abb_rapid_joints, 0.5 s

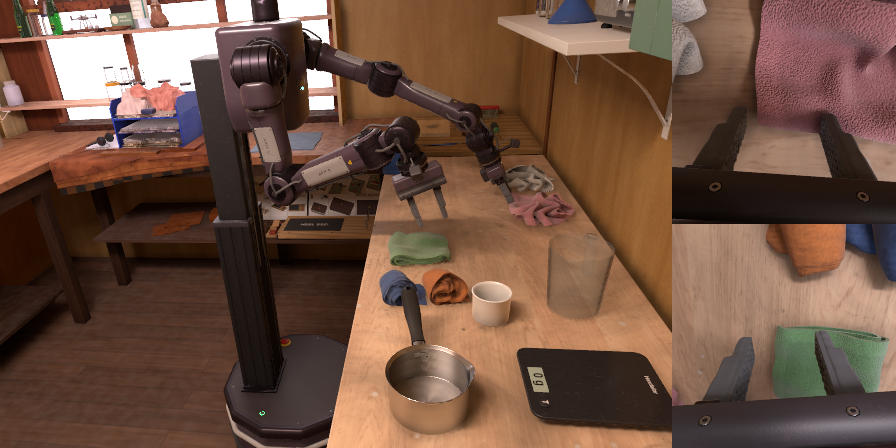R joints 2 -7 20 119 -5 -101 64, 470 -315 1030, 31 0 -95, -94 -17 -30, 48. L joints 70 2 -105 21 -39 -2 109, 738 131 899, 47 -4 -88, -9 -100 0, 59. Torso joints 875. Base. Camera 404 -1392 1514, -13 90 -42, 99 11 -7
T_ROB_R: MoveAbsJ [1.8,-7.3,19.6,119.0,-5.1,-101.3,64.3], vmax, fine, tool0;
T_ROB_R: g_MoveTo 48.5;
T_ROB_L: MoveAbsJ [70.0,2.0,-105.4,20.9,-38.7,-2.0,109.1], vmax, fine, tool0;
T_ROB_L: g_MoveTo 59.0;
Set_torso [875.1];
Set_base [0.0,0.0,0.0];

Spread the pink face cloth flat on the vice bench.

T_ROB_L: MoveAbsJ [69.5,-0.2,-105.6,17.3,-38.9,-0.9,108.8], vmax, fine, tool0;
T_ROB_L: g_MoveTo 24.7;
Set_base [0.0,0.1,0.0];
